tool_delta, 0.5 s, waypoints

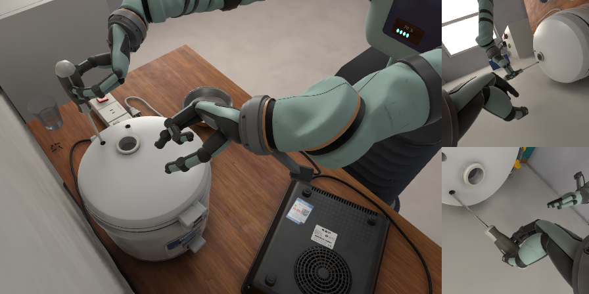R -229 377 401, -85 14 -51, 52 7 -85, 23, tips 13 20 105, 20 56 105, 5 55 105. L -65 351 248, -81 47 -36, 41 0 -91, 15, tips 13 -20 104, 13 -59 105, 5 -37 62. Camera 778, 1 80 59, 100 -1 0

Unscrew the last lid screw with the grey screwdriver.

R500507517590510506485t502518495i499490497m500493498 L500500502500500500499t500500500i500500500m500500500
